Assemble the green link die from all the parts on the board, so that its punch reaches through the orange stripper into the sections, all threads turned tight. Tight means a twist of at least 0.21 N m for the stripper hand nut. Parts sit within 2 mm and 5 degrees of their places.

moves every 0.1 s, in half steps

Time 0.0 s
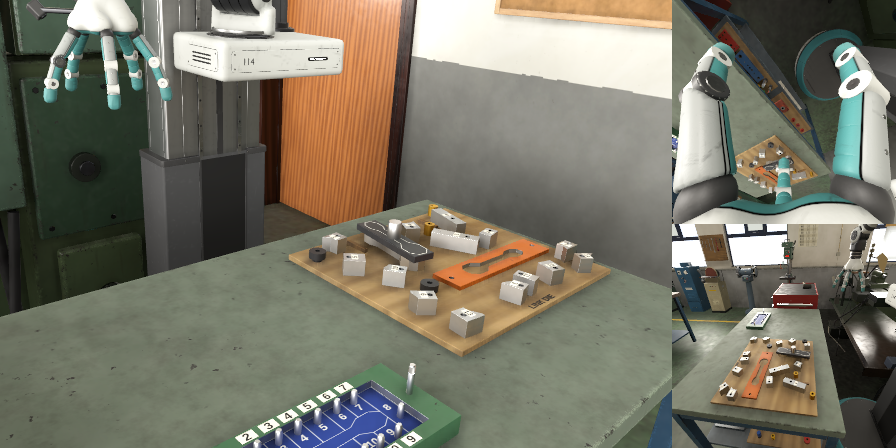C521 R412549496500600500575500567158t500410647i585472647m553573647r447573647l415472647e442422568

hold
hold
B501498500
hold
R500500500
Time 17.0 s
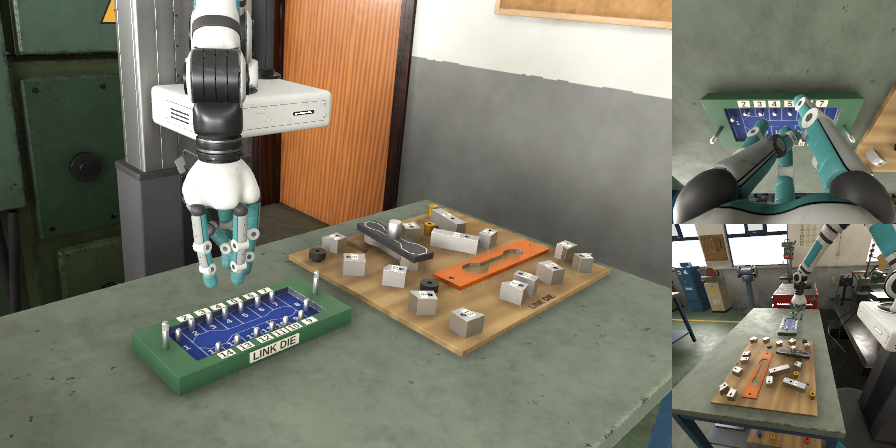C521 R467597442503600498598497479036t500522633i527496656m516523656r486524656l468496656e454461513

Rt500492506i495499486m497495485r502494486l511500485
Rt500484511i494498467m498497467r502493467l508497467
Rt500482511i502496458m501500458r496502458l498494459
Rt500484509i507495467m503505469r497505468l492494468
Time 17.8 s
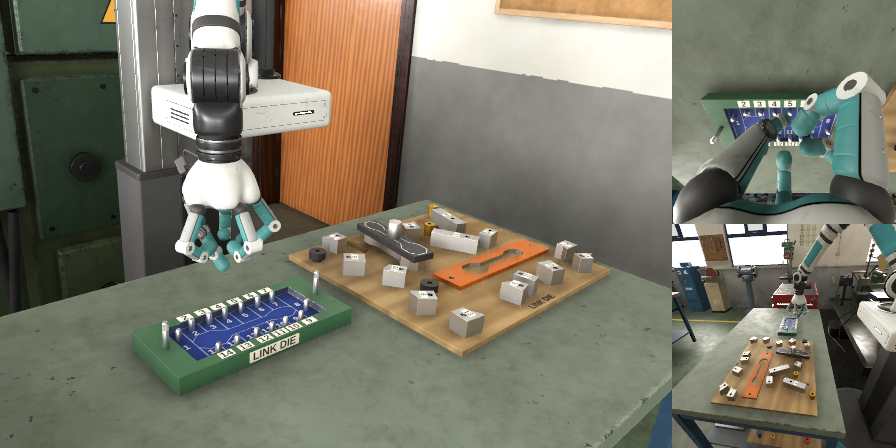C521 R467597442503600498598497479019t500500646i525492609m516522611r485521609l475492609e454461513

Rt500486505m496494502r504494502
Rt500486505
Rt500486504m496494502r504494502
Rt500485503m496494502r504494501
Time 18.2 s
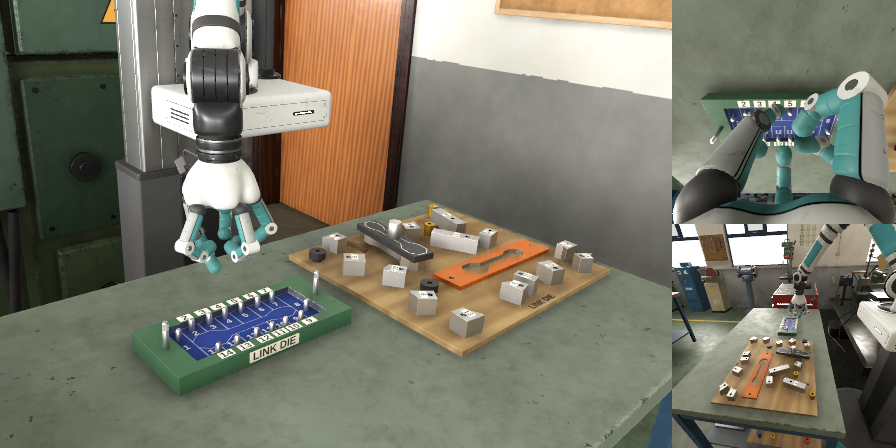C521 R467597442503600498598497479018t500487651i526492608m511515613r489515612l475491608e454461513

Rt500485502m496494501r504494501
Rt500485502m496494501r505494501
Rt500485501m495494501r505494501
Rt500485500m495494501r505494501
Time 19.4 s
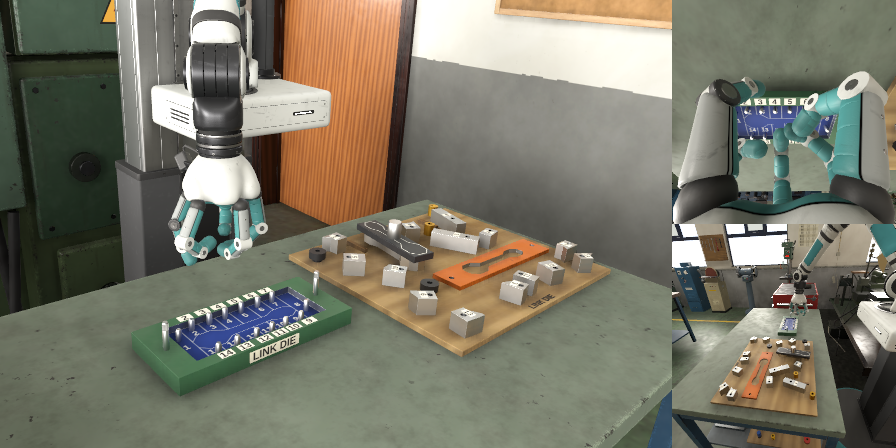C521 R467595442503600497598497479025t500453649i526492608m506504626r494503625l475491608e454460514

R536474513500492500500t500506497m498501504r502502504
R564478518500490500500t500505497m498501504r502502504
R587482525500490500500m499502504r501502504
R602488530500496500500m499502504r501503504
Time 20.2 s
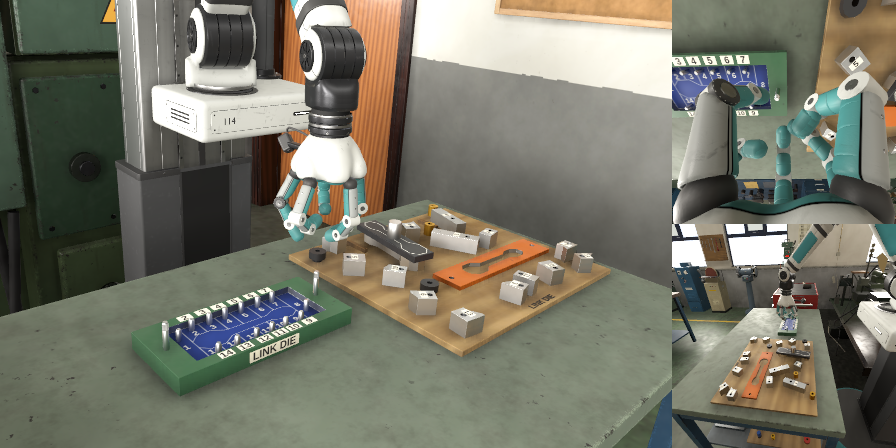C521 R505589452502600498597498474027t500460646i526492608m508510638r493509637l475491608e469459521

R613500532503532499500t500499500m502503504r499503504
R611498531501534498500m502503504r498503504
R611498531501536498500t500499500m502503504r498503504
R611498531501536498500t500498501m502503504r498503504
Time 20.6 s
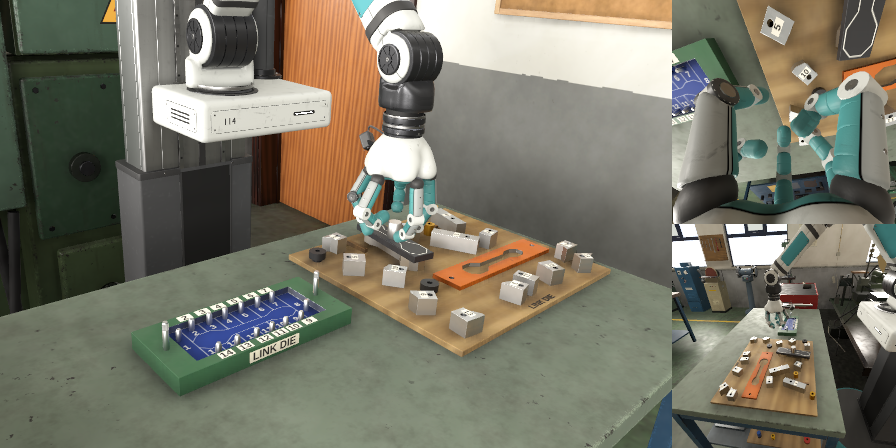C521 R531589459501600498587498450033t500459646i526492608m510514644r491512642l475491608e480462522

R611498531503538499500m502503503r498503504
R611498531503540499500r498503504
R611498531501540498500
R611498531501540498500
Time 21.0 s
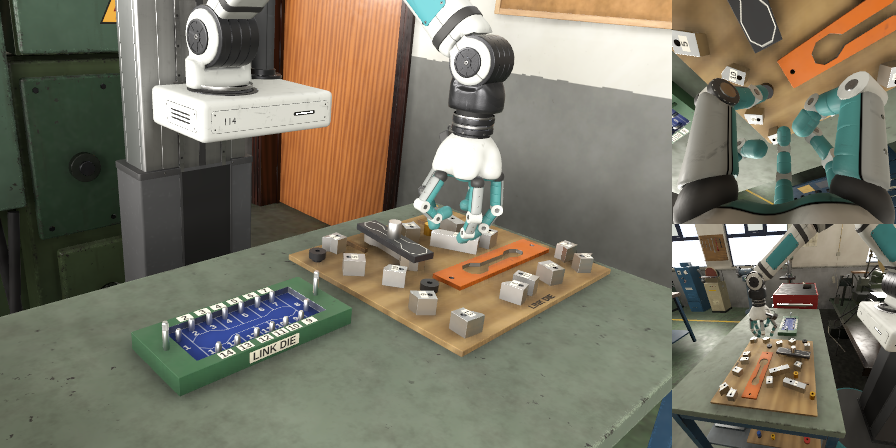C521 R556589465500600499568499427039t500457647i526492608m512516646r488516647l475491608e492469523

R611498531501540498500
R611502531501536498500
R609508530501530498500
R605516528501520498500
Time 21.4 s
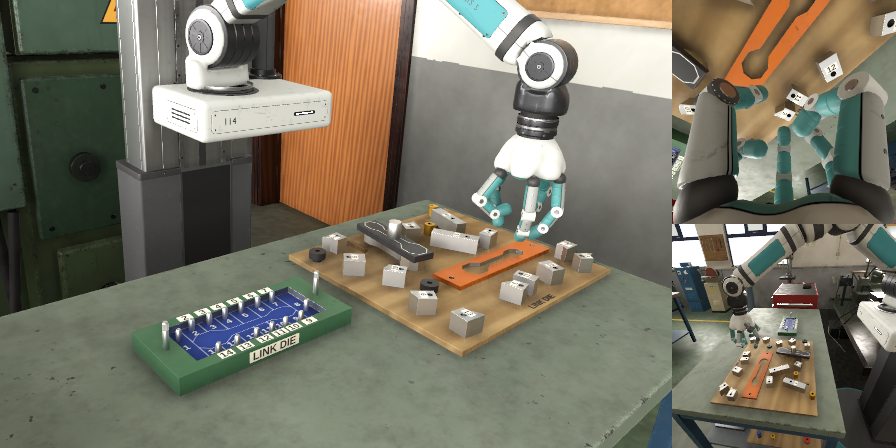C521 R581590472500600500546500411040t500457647i526492608m512516646r488516647l475491608e506481524

R597526527501510498500
R573538522
R547544513
R521536507
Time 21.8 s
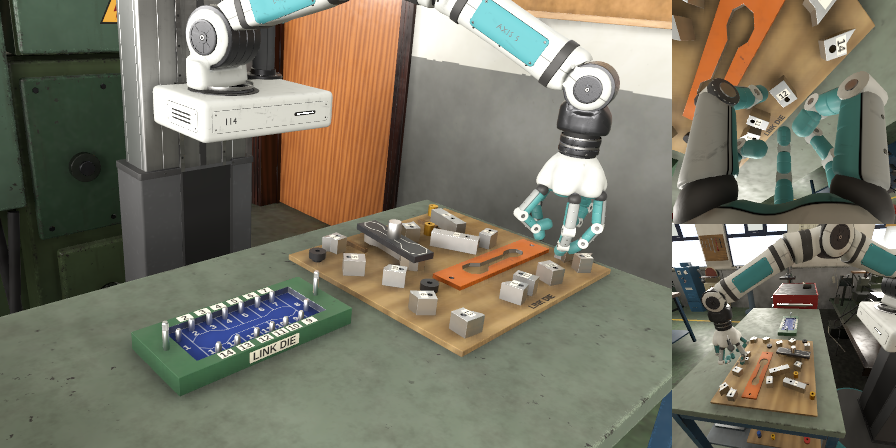C521 R599598477500600500542500409040t500457647i526492608m512516646r488516647l475491608e516497524

R506524502
hold
R496502500500500500500
hold
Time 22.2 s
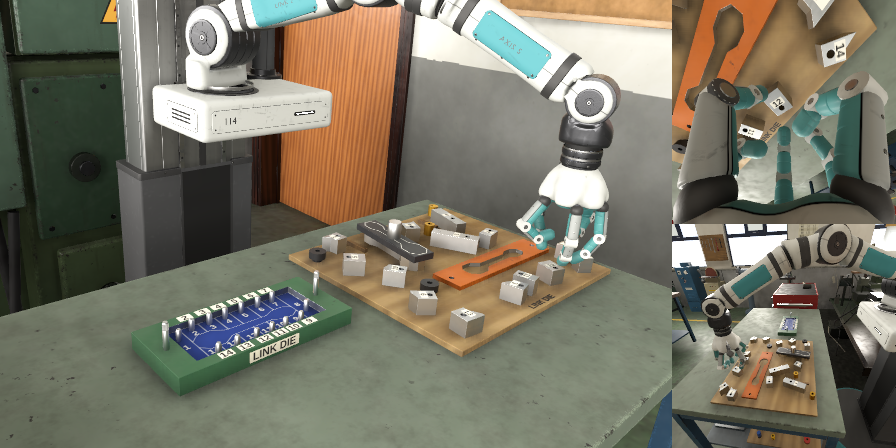C521 R600602477500600500542500409040t500457647i526492608m512516646r488516647l475491608e517500524

hold
R498496499
hold
R496502498
R494512498500498500500
R496520498
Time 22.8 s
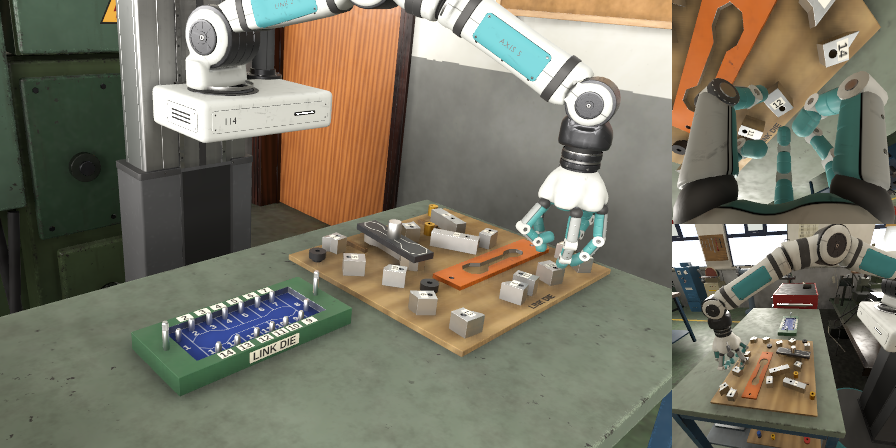C521 R599603477500600500542500409040t500457647i526492608m512516646r488516647l475491608e518501524

R498526499
R497526501
R496520500
R496512500
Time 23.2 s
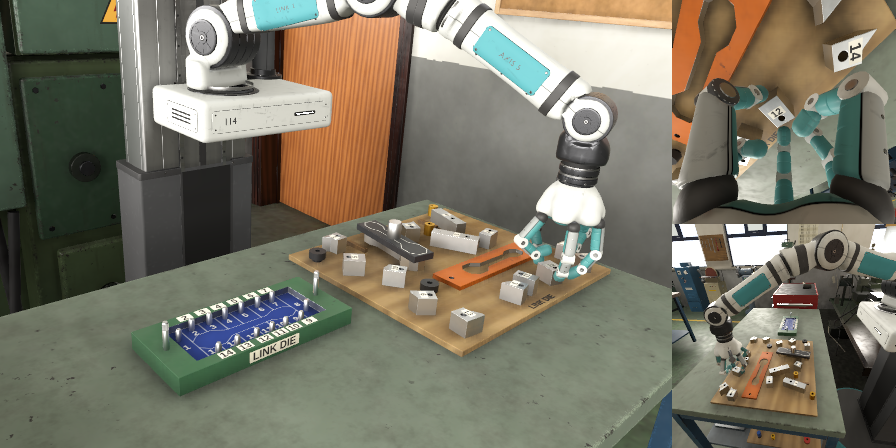C521 R600609477500600500542500409040t500457647i526492608m512516646r488516647l475491608e518504523

hold
hold
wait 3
R496498498
hold
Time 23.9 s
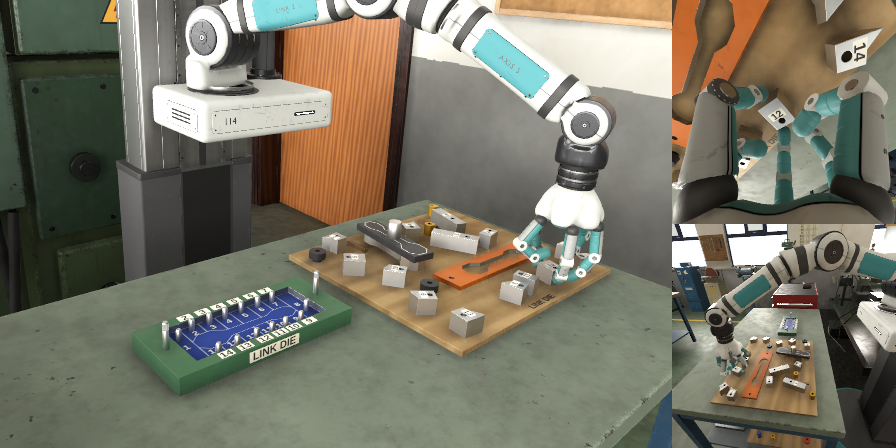C521 R599610477500600500542500409040t500457647i526492608m512516646r488516647l475491608e519504523

hold
hold
Rt500506500m495494500r505494500
hold
Rt500505500m496494500
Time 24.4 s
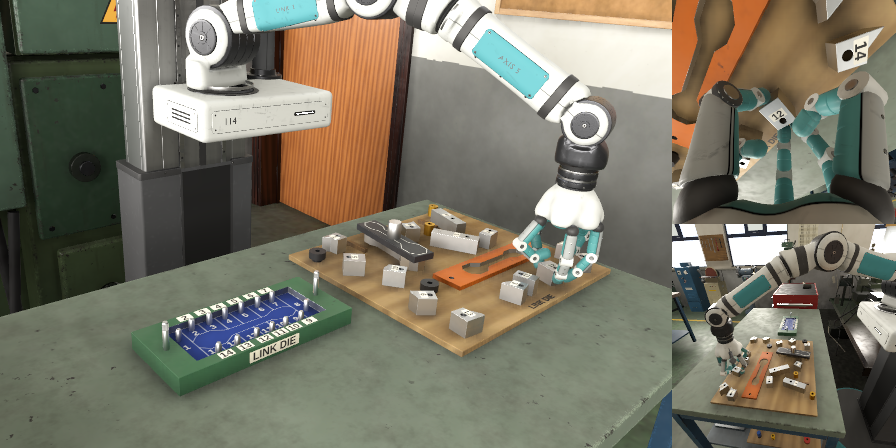C521 R599610477500600500542500409029t500461647i526492608m509512647r492512647l475491608e519504523

Rt500505499r502497499
Rt500506499m498497499r501497499
Rt500507498m497496499r502495498
Rt500508498m497494498r503494497
Rm496493497r503492496
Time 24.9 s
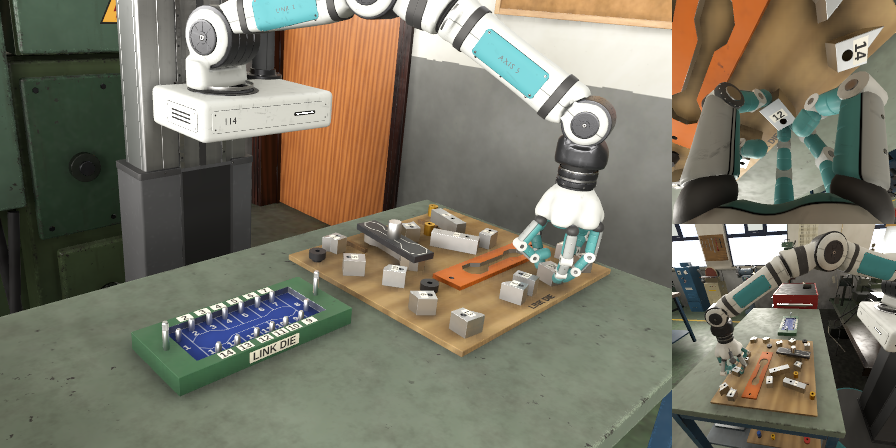C521 R599610477500600500542500409027t500463647i526492608m507511648r492511648l475491608e519504523

Rt500509497m496492496r504492495
Rt500509496m497492495r505491494
hold
hold
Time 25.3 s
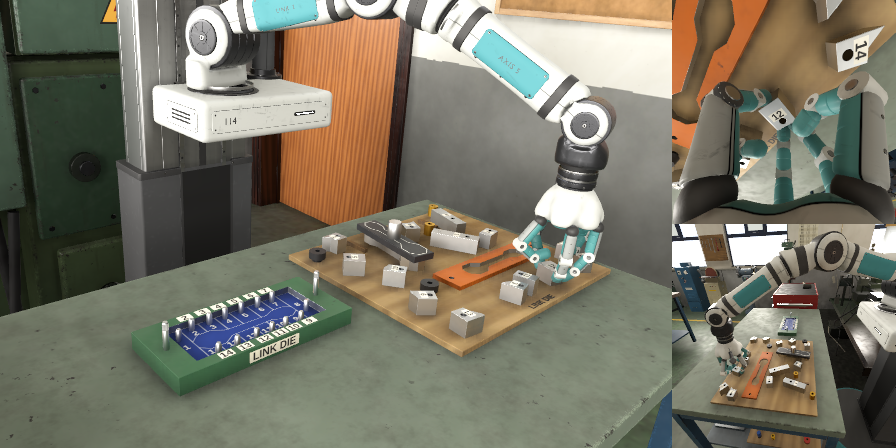C521 R599610477500600500542500409025t500462647i526492608m507510647r492510647l475491608e519504523

R497486501
R494472500
R483454493
R467440486500502500500
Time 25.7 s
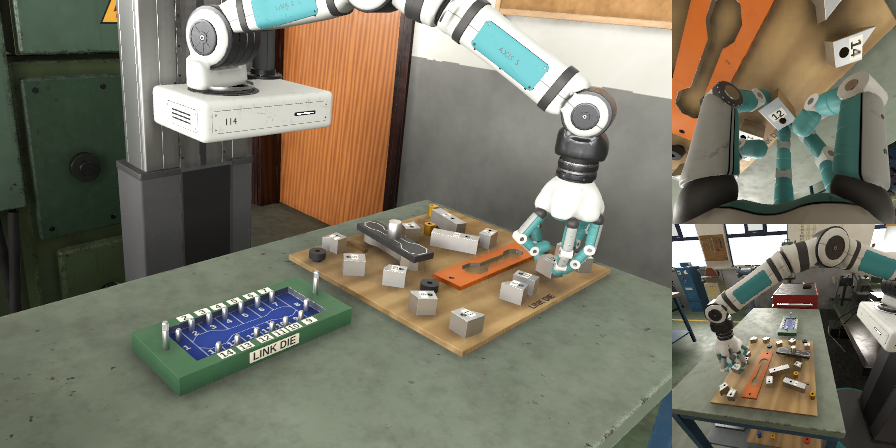C521 R598605476500600500542500409025t500462647i526492608m507509647r493509646l475491608e517500523

R440440473500504500500
R413452459
R397468451500496500500
R391480448500490500500
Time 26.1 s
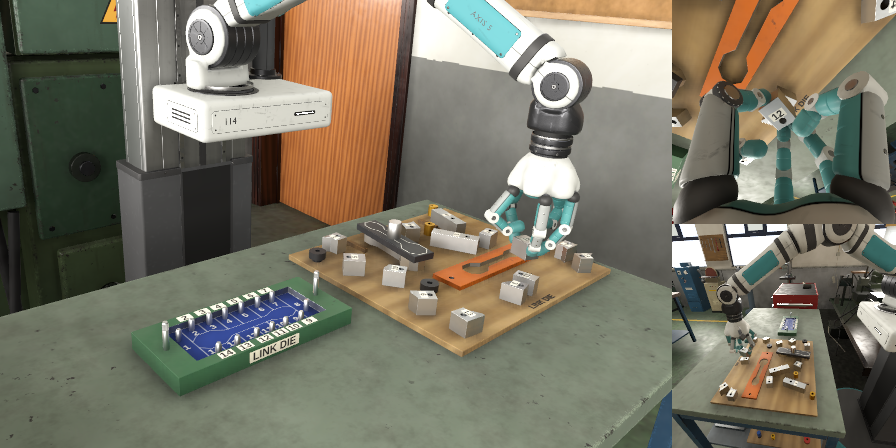C521 R581595468500600500542499409025t500462647i526492608m507509647r493509646l475491608e507485521

R389488450502486501500
R389494450502484501500
R390496448500482500500
R388496447499482502500
